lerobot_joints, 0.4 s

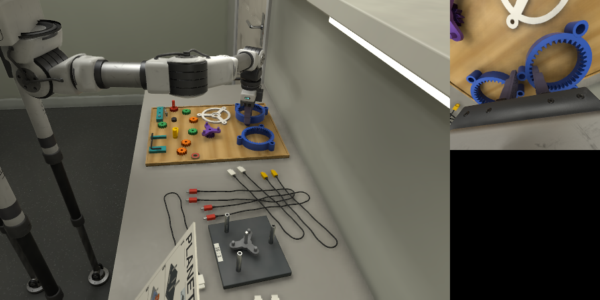R joints 20 94 -102 80 -84 79 -102, 801 195 47, 0 0 -100, 33 95 0, 30. Torso joints 638. Base. Camera 587 -802 641, 11 80 -59, 99 -12 2
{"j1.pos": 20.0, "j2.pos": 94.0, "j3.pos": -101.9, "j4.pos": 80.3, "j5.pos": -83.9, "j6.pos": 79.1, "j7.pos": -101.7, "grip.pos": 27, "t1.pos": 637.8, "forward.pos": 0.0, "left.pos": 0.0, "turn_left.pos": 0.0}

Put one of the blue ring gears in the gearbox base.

{"j1.pos": 28.2, "j2.pos": 98.6, "j3.pos": -98.4, "j4.pos": 87.2, "j5.pos": -80.8, "j6.pos": 82.3, "j7.pos": -103.2, "grip.pos": 0, "t1.pos": 637.8, "forward.pos": -0.1, "left.pos": 0.0, "turn_left.pos": 0.0}
